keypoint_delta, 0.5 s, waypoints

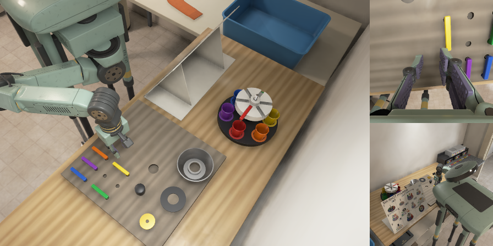R -187 857 430, 0 100 0, -70 0 -71, 30. Base. Camera 1826, 3 85 53, 100 -4 0

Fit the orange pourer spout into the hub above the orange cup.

R451512488493501505503500496 B500500500
